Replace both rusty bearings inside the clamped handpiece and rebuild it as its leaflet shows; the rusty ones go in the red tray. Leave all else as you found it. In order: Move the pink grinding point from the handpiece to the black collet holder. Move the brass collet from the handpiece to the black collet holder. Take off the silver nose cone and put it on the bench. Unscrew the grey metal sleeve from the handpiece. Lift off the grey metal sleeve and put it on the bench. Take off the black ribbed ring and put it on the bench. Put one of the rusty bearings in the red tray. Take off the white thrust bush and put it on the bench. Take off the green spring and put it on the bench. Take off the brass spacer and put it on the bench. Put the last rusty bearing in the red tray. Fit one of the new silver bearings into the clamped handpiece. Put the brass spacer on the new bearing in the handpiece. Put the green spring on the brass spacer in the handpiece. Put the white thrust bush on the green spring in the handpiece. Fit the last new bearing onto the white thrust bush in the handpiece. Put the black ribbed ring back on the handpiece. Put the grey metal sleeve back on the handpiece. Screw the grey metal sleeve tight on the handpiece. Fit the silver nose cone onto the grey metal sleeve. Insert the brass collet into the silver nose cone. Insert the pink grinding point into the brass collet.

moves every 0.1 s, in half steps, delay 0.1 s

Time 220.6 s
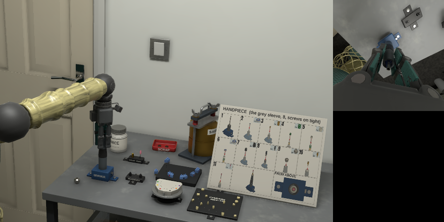C520 R450686668500600500532500405024e397625560

R500500500500610500500e488474505
R500502500500610500500
R500502500498608499500e487470509
R500502500498610499500
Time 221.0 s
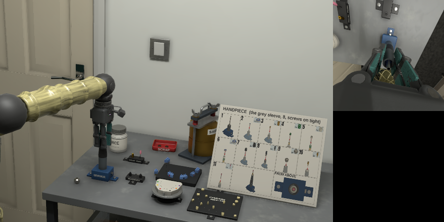C520 R450686668500600500456500410024e395619561

R500502500500610500500e486468511
R500502500500610500500
R500502500500610500500e484466514
R500502500498602499500
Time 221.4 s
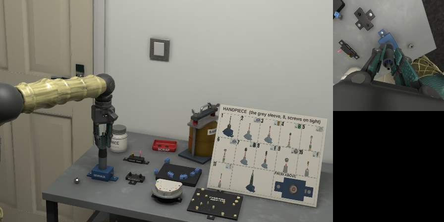C520 R450686668500600500405500468024e392612564

R500502500498566499500e491480509
R500502500500526500500
hold
hold
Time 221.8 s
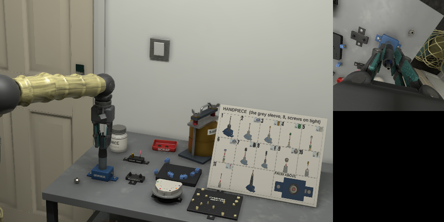C520 R449686668500600500401500516023e390608566

R500500500
hold
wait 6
R500500500500500500515
hold
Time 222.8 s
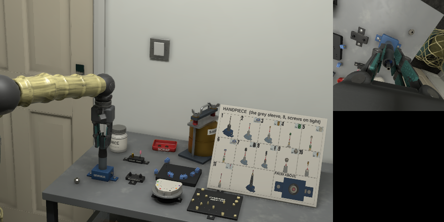C520 R450686668500600500401500516023e389608565

hold
hold
R499496502
R499482502
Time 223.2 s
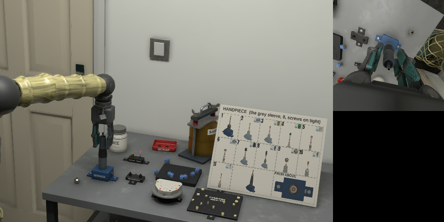C520 R450686667500600500401500516038e389608565

R499466502
R499450502e487486503
R499440502e487484503
R500436500498498499500e487484503
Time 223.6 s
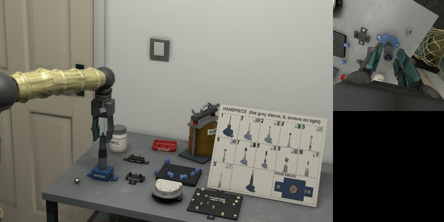C520 R450678668500600500401500516038e388606566

R496436498498496499500e486484502
R485440490500492500500e478490491
R470450476500488500495e470500474
R448472456500486500500e460516451
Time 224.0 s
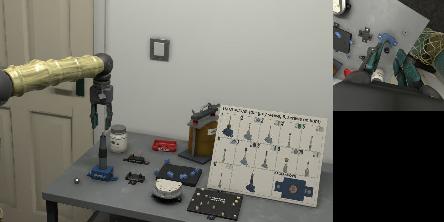C520 R448664666500600500401500512038e384603565

R432498444499486502500e452530434
R427528441499486502500e453546428
R435556447499488502500e462556432
R453582461499488502500e480558445
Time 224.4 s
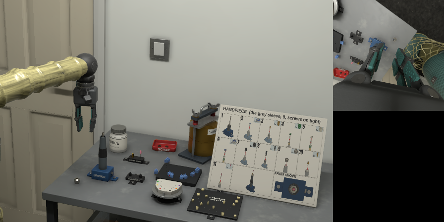C520 R434666654501600500400501501033e375609552

R470598476499486502500e496552462
R483608489499486502500e510546476
R491608496500486500500e517542484
R496600498500486500500e519536489
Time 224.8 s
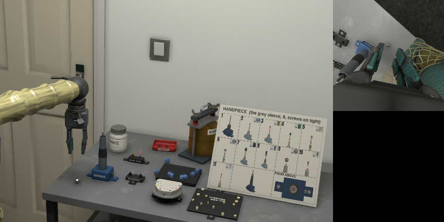C520 R428688650500600500400500491033e373621543

R498592499500486500500e521532495
R500576500500488500500e519528498
R500558500500488500500e514522498
R498542499
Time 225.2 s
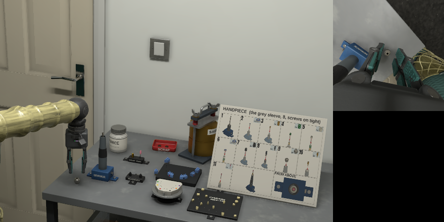C520 R428706649500600500402500482033e377627542

R499526502501496498500
R499510502
R499502502
hold
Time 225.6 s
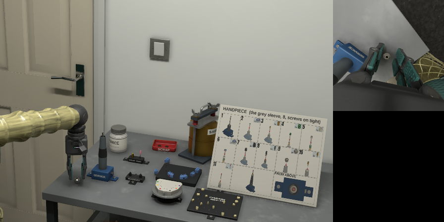C520 R427711649500600500402500479033e379630542

hold
R499516502
R499530502
R499532502
R499524502
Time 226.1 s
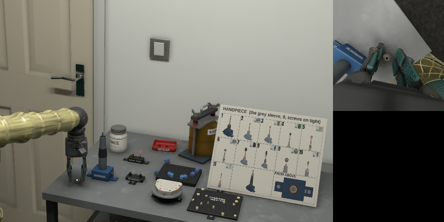C520 R427714649500600500402500479033e380630542

R499514502
hold
hold
R500500500500500500466
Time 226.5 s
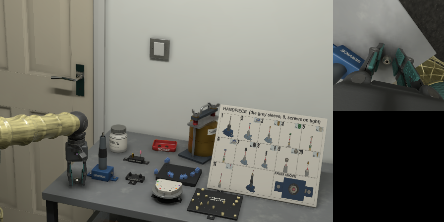C520 R427718649500600500402500479033e381631543

hold
hold
hold
hold
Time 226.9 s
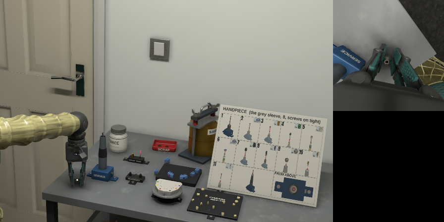C520 R427718649500600500402500479021e381631542

hold
R499482502499498502500e500500500
R499464502499492502500
R501444503500480500500
R501430503500468500500
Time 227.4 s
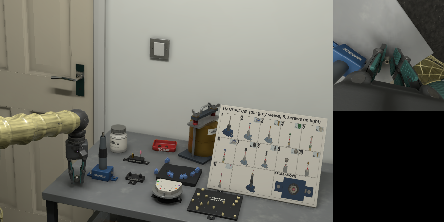C520 R427714649500600500403500476021e380631542

R503420504500462500500e487484500
R504418504500462500500e490484502
R508420506500462500500e495482506
R510420507500462500500e496478512
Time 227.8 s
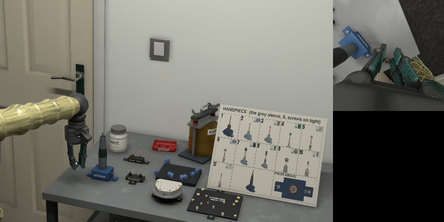C520 R428698650500600500412500452021e377627542

R513420511500462500500e499476515
R516420512500462500500e505476518
R520422514497462501500e509472522
R522426518497462501500e512470526
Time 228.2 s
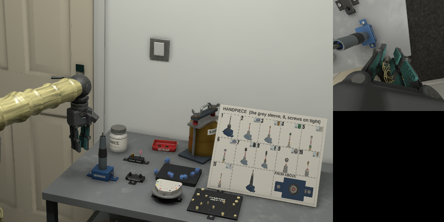C520 R431681652500600501429501429021e376622544

R527428522500462500500e517472529
R532430525500464500500e520472532
R539436529500464500500e526472538
R547444532500462500500
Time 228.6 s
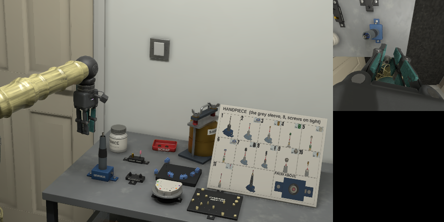C520 R437665656500600500452500412021e380616551

R553454537500462500500
R558468540500462500500
R555488538501462498500e541496543
R545508531501464498500e539508530
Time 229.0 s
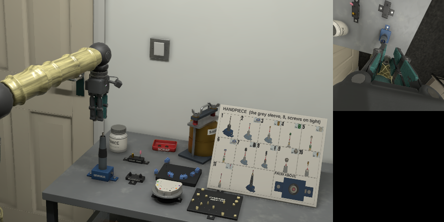C520 R448655663499600500478500402021e387610561

R525518517501474498500
R508520506501484498500
R499512502
hold
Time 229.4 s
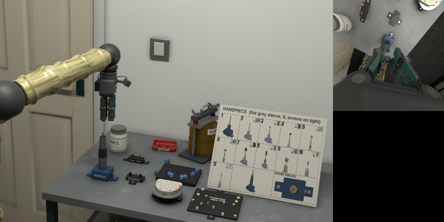C520 R454658668500600500498500400021e393612565

hold
R498514499
R496530498
R498542499
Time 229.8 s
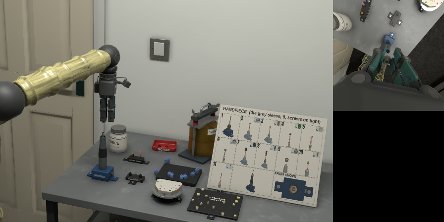C520 R454659668500600500499500400021e393612565

R499544502e508518493
R499542502e510520494
R500538500e507516495
R497528501e505510498
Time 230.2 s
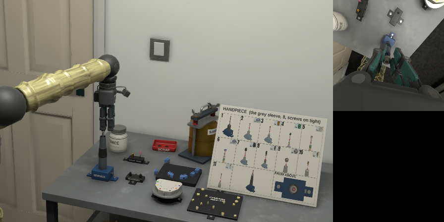C520 R454669667500600500499500400021e394616563

R497526501
R497532501
R497532501
R500514500
